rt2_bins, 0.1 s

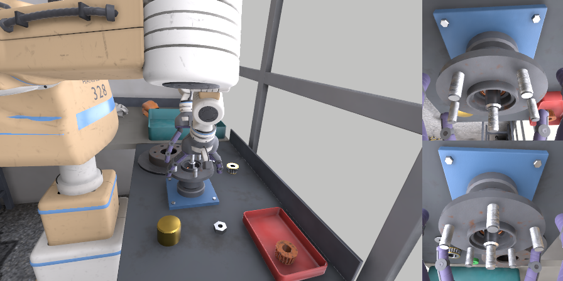R 344 -139 108, 0 39 -92, -100 0 0, 126, tips 0 -74 146, 0 74 146. L 345 -43 104, 0 -39 -92, 100 1 0, 126, tips 0 74 146, 0 -74 146. Base. Camera 237 -662 427, 25 89 -38, 97 -24 8

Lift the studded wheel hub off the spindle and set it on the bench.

0 128 131 126 128 128 128 0 128 128 128 128 128 128 128 124 126 128 128 128 0 128 128 128 128 128 128 128 128 128
